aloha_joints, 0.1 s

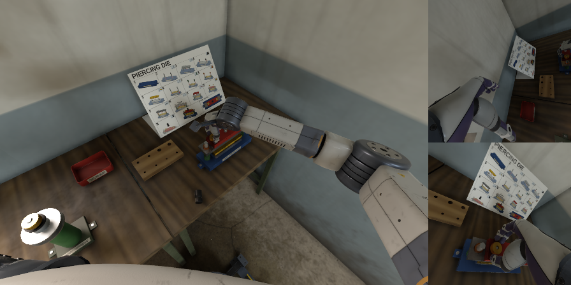R joints 67 12 -81 86 40 -64 47, 584 87 993, 2 1 -100, 86 51 2, 31, tips 15 24 125, 24 70 126, 6 70 125, -10 41 58, -22 41 52. L joints -1 86 58 103 92 -110 11, 358 514 1380, 0 0 -100, -100 0 0, 96, tips 15 12 123, 21 -106 124, 4 -106 125, -13 -107 122, -28 -104 102. Torso joints 812. Base. Head 9 51. Camera 125 11 1518, 63 10 -77, 16 -99 0
[-0.012, 1.506, 1.005, 1.799, 1.599, -1.919, 0.184, 1.00, 0.015, 0.012, 0.123, 0.021, -0.106, 0.124, 0.004, -0.106, 0.125, -0.013, -0.107, 0.122, -0.028, -0.104, 0.102, 1.165, 0.215, -1.413, 1.504, 0.705, -1.119, 0.816, 0.33, 0.015, 0.024, 0.125, 0.024, 0.070, 0.126, 0.006, 0.070, 0.125, -0.010, 0.041, 0.058, -0.022, 0.041, 0.052, 0.812, 0.000, 0.000, 0.000, 0.156, 0.883]

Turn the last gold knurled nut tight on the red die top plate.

[-0.011, 1.506, 1.005, 1.798, 1.599, -1.920, 0.183, 1.00, 0.015, 0.012, 0.123, 0.021, -0.106, 0.124, 0.004, -0.106, 0.125, -0.013, -0.107, 0.122, -0.028, -0.104, 0.102, 1.207, 0.260, -1.433, 1.421, 1.080, -0.898, 0.215, 0.34, 0.015, 0.023, 0.125, 0.023, 0.070, 0.126, 0.007, 0.070, 0.125, -0.010, 0.040, 0.063, -0.021, 0.040, 0.056, 0.812, 0.000, 0.000, 0.000, 0.155, 0.883]
